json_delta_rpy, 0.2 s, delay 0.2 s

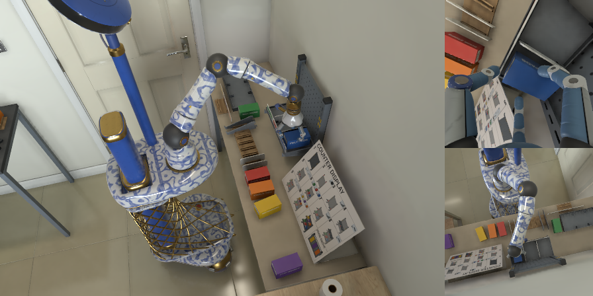R 564 -71 1012, 2 -1 -100, 100 -9 2, 73, tips 0 -45 147, 38 22 147, -38 22 146. Base. Camera 56 -964 2217, 12 60 -79, 95 -29 -8

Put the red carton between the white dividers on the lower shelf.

{"arm": {"position": {"x": -39.8, "y": -10.7, "z": -6.1}, "grip": 0.52}}
